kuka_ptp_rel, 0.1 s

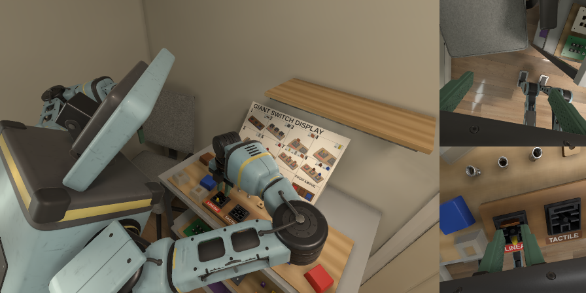R joints 143 43 -98 117 104 -89 73, 452 -173 83, 0 0 -100, 0 -100 0, 25. L joints 145 71 -89 129 109 -101 61, 383 309 122, 0 0 -100, 0 -100 0, 110. Torso joints 296. Base. Camera 58 -479 658, 61 52 -60, 67 -74 5

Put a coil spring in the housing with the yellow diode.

R: PTP_REL {A1 -0.40, A2 -1.67, A3 -0.88, A4 -5.41, A5 -0.34, A6 0.21, A7 -3.86}
R: GRIP(26.3)
L: PTP_REL {A1 0.05, A2 0.02, A3 0.04, A4 0.05, A5 0.05, A6 -0.03, A7 0.04}
